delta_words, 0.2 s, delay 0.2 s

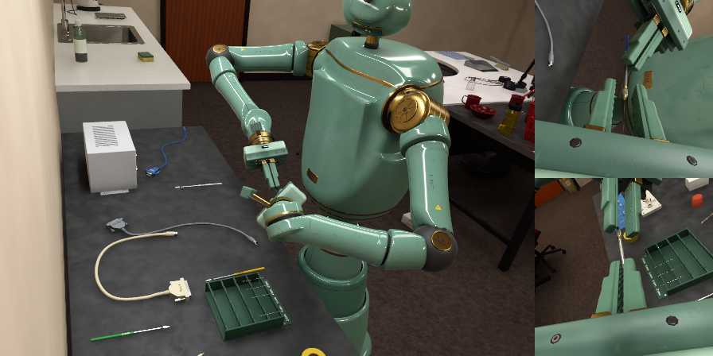R 81 555 966, 28 41 -87, -96 18 -22, 2. L 91 550 896, 0 33 94, 60 -76 26, 20. Camera 816, 6 49 87, 99 -11 0

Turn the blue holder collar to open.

R close 2 L right 2 away 4 ccw 2
